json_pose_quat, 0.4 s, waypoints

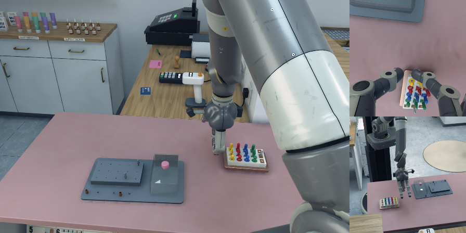R 598 -60 112, 7 -2 -100, 97 -24 7, 13, tips 0 -20 175, 30 124 158, 0 17 178, -30 123 159. Base. Camera -74 253 697, 81 -21 -55, -24 -97 1
{"arm": {"position": [0.598, -0.060, 0.112], "rotation": [0.029, 0.786, 0.618, 0.021], "gripper": 0.013, "thumb": [0.000, -0.020, 0.175], "index": [0.030, 0.124, 0.158], "middle": [0.000, 0.017, 0.178], "ring": [-0.030, 0.123, 0.159]}, "base": [0.000, 0.000, 0.000]}

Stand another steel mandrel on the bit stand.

{"arm": {"position": [0.601, 0.087, 0.112], "rotation": [0.027, 0.785, 0.618, 0.021], "gripper": 0.014, "index": [0.030, 0.125, 0.157], "middle": [0.000, 0.016, 0.178], "ring": [-0.030, 0.125, 0.157]}}
